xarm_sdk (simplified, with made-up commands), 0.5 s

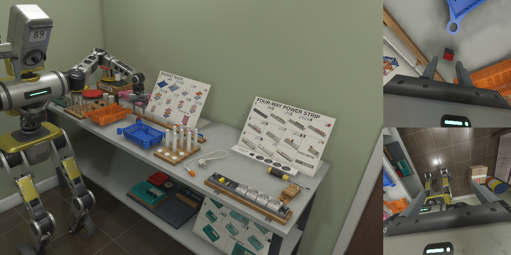R 282 -192 471, 0 0 -100, 0 -100 0, 110. L 165 541 89, 0 0 -100, -69 -73 0, 44. Base. Camera 1361 -533 793, -53 72 -45, 79 61 5
right.set_servo_cartesian([282.4, -192.1, 471.0, 180.0, 0.0, 0.0])
right.set_gripper_position(850)
left.set_servo_cartesian([165.2, 541.1, 89.2, 179.9, 0.2, -43.4])
left.set_gripper_position(339)
base.move(0.0, 0.0, 0.0)

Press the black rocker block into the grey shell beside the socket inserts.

right.set_servo_cartesian([282.3, -192.2, 471.1, 180.0, 0.0, 0.0])
left.set_servo_cartesian([162.6, 538.9, 64.4, 180.1, -0.3, -46.1])
base.move(0.2, 0.0, 0.0)
